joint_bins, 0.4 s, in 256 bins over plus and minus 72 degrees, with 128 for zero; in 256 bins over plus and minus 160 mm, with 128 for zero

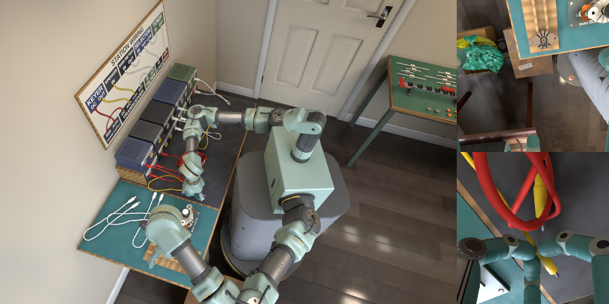R joints 77 21 -88 112 115 -113 -63, 415 -43 14, 0 0 -100, -98 -18 0, 3, tips 0 -5 132, 12 8 132, -9 4 131. L joints 121 49 -93 97 -118 136 -89, 458 283 310, 0 0 -100, 0 -100 0, 142, tips 0 82 147, 71 -41 147, -71 -41 147. Torso joints 261. Base. Camera 352 508 1190, -8 -55 -83, -100 6 5

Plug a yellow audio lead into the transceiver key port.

132 128 128 129 132 128 129 0 128 128 128 128 128 128 128 128 128 128 128 128 128 128 128 128 255 128 128 128 128 128 128 128 128 128 128 128 128 128
